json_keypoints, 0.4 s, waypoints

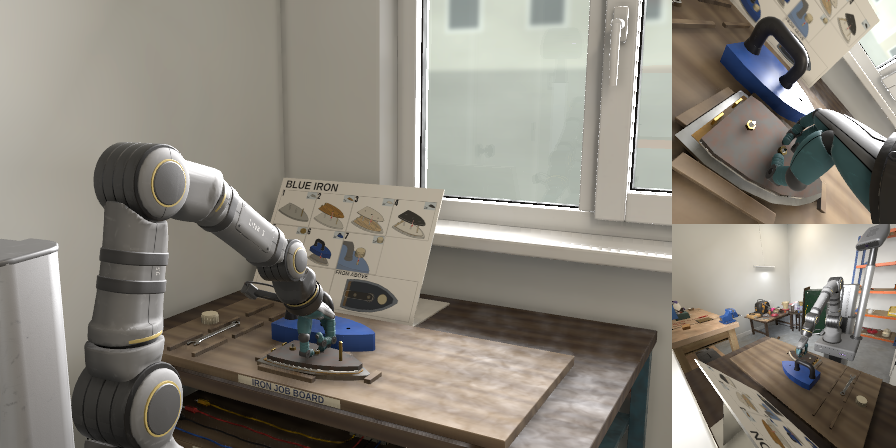R 476 -42 38, -2 1 -100, 98 -19 -2, 9, tips 15 24 90, 15 55 92, 6 36 62. Base. Camera -578 -574 498, 89 42 -19, 42 -91 -1
{"arm": {"points": [478.5, -44.0, 157.9, 462.3, -39.6, 38.2, 490.3, -45.2, 37.6], "thumb": [15.0, 24.1, 90.3], "index": [14.5, 54.5, 91.7], "middle": [5.6, 36.1, 62.0]}, "base": [0.0, 0.0, 0.000]}

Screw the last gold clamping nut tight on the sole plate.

{"arm": {"points": [480.7, -42.2, 158.8, 466.2, -47.7, 39.0, 492.4, -36.1, 38.7], "thumb": [15.4, 24.5, 90.8], "index": [14.6, 54.4, 92.2], "middle": [5.6, 36.2, 62.1]}, "base": [-0.1, -0.1, 0.000]}
